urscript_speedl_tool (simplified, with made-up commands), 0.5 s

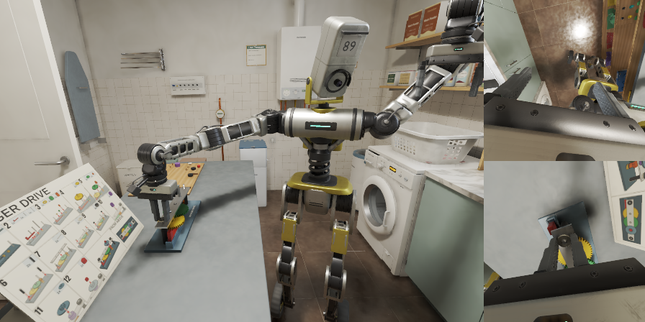R -267 395 648, 0 100 0, -99 0 16, 23. L 562 42 674, 0 100 0, -92 0 40, 110. Base. Camera 507, -1 32 95, 100 3 0

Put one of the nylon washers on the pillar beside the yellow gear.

right: speedl(in_tool([0.002, 0.001, 0.023, 0.00, 0.00, 0.00]), a=5)
right: rq_move(255)
left: speedl(in_tool([0.000, 0.000, 0.000, 0.00, 0.00, 0.00]), a=5)
left: rq_move(0)
set_base([0.000, 0.000, 0.000])
